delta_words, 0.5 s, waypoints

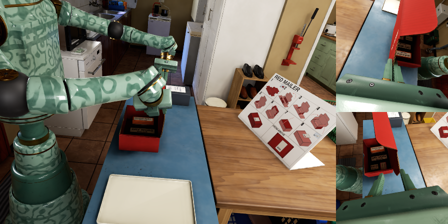R 5 389 677, 14 74 65, 98 -19 0, 44. L 28 443 1030, -3 75 -66, -100 -4 0, 2. Base. Camera 628, 6 50 87, 99 -12 0

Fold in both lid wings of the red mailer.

R right 27 down 19 away 2 tipleft 13 L down 2 tipaway 0 close 2 B500500500
